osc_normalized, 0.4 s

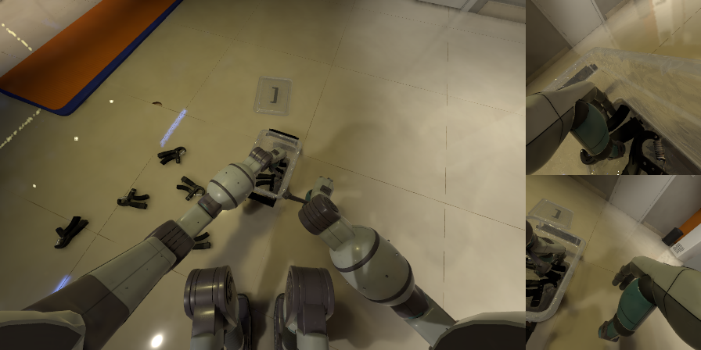R 499 -201 230, 1 0 -100, 79 -61 1, 90, tips 22 2 153, 30 113 155, 6 113 155. L 730 -75 33, 0 0 -100, -80 60 0, 59, tips 21 -16 153, 30 -97 155, 6 -92 155. Base. Head 0 69. Camera 322 0 917, 36 0 -93, 0 -100 0

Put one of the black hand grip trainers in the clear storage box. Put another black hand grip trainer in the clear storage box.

[0.000, 0.000, 0.000, 0.000, 0.000, 0.000, -0.53, 0.000, 0.000, 0.000, 0.000, 0.000, 0.000, 0.000, 0.000, 0.000, 0.000, -0.001, 0.282, 0.000, 0.000, 0.000, -0.47, -0.001, 0.069, 0.002, 0.000, -0.085, 0.000, 0.000, -0.110, 0.000, 0.000, 0.000, 0.000, 0.000, 0.000]
